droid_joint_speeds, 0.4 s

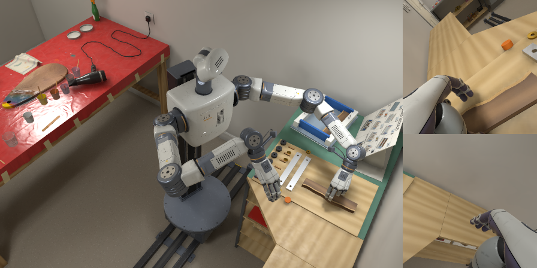R joints 102 30 -74 104 -110 97 -110, 551 -73 1161, 0 0 -100, 100 0 0, 96, tips 15 -12 123, 21 106 124, 4 106 125, -13 107 122, -28 104 102. L joints 87 44 -101 55 132 -64 -74, 658 303 901, 0 0 -100, -30 95 0, 64, tips 15 -7 124, 24 -87 125, 6 -86 126, -10 -40 66, -21 -39 60. Torso joints 679. Base. Camera 994 -742 2296, -53 41 -74, 61 80 1

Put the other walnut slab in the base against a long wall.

[0.00, 0.00, 0.00, 0.01, 0.00, 0.00, 0.00, 0.00, 0.000, 0.000, 0.000, 0.000, 0.000, 0.000, 0.000, 0.000, 0.000, 0.000, 0.000, 0.000, 0.000, 0.000, 0.000, -0.09, -0.05, -0.08, -0.08, 0.10, 0.10, -0.13, 0.33, 0.000, 0.000, 0.000, 0.000, 0.000, 0.000, 0.000, 0.000, 0.000, 0.000, 0.000, 0.000, 0.000, 0.000, 0.000, -0.001, 0.000, 0.000, 0.000]
